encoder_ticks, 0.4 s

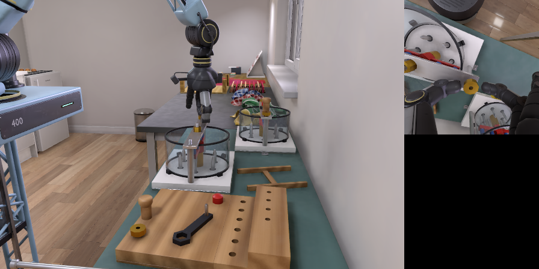R joints -20 31 17 115 -9 33 -68, 540 343 144, -2 7 -100, -35 94 7, 39, tips 0 -33 157, 30 125 156, 0 30 160, -30 121 160. Torso joints 528. Camera 731 -689 406, -18 94 -29, 98 18 -1
1825,2406,2246,3361,1941,2429,1275,39,0,-33,157,30,125,156,0,30,160,-30,121,160,528

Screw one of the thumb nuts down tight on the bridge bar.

1926,2445,2380,3336,1816,2493,848,37,0,-30,157,30,125,156,0,28,160,-30,125,157,528
